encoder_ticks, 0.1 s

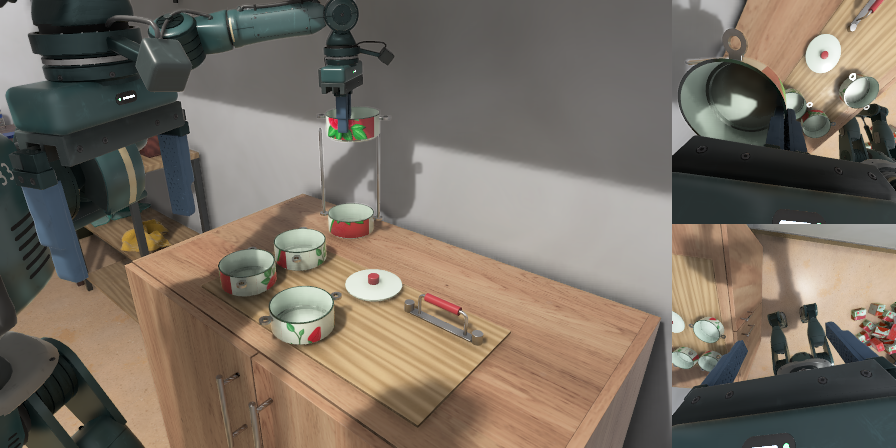R joints 130 12 -90 89 -50 98 -100, 352 17 383, 0 0 -100, 0 -100 0, 110. L joints 25 120 -30 75 116 -95 -25, 259 660 304, 1 0 -100, 6 -100 0, 4. Torso joints 363. Base. Camera 656 -242 553, -38 82 -43, 91 41 -3
3532,2179,1018,3057,1475,3161,908,110,2336,3408,1704,2898,3370,967,1768,4,363,0,0,2048

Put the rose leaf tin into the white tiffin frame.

3532,2179,1018,3056,1475,3161,908,110,2310,3394,1716,2770,3348,933,1693,0,363,0,0,2048
